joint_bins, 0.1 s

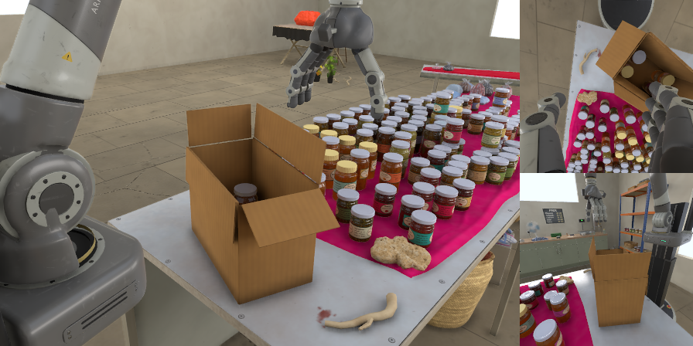R joints 6 20 -17 84 -22 92 -141, 588 -179 473, 0 0 -100, 0 100 0, 143, tips 0 -85 177, 30 82 179, 0 82 179, -30 82 179. Torso joints 898. Camera -188 -499 687, 77 49 -41, 55 -84 2

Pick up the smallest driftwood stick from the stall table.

133 133 127 128 132 123 126 213 128 130 128 128 124 128 128 124 128 128 124 128 128
